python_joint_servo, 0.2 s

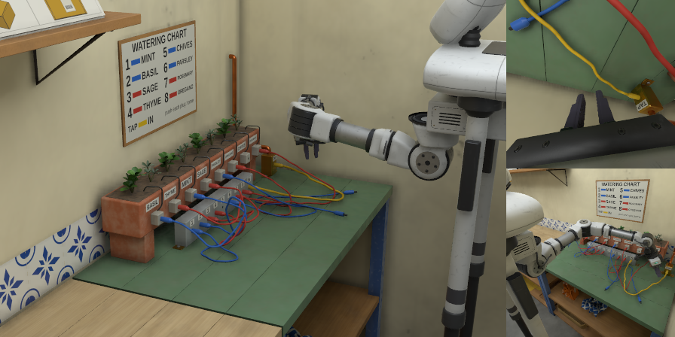R joints -3 99 99 82 -100 -58 -19, 734 -445 110, 9 -41 -91, 85 50 -14, 21. Torso joints 602. Base. Camera -127 1947 928, 39 -86 -33, -91 -41 1
arm.servo_j([-0.061, 1.724, 1.726, 1.424, -1.754, -1.005, -0.329])
arm.gripper.move(0.021)
torso.move(0.602)
base.move(0.000, 0.000, 0.000)

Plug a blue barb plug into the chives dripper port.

arm.servo_j([-0.082, 1.677, 1.664, 1.446, -1.827, -1.107, 0.053])
